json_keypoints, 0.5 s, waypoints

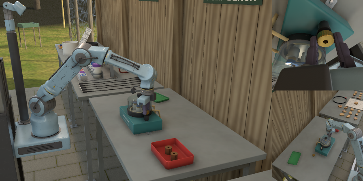R 572 -298 113, 0 1 -100, -70 -71 0, 28. Base. Camera 102 -1548 671, 30 90 -32, 95 -32 -1
{"arm": {"points": [572.4, -298.3, 232.8, 589.4, -280.4, 112.9, 555.5, -314.7, 112.6]}, "base": [0.0, 0.0, 0.000]}

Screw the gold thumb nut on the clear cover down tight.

{"arm": {"points": [575.2, -312.5, 232.8, 593.7, -319.6, 112.9, 557.4, -307.1, 112.7]}, "base": [0.0, -0.6, 0.000]}
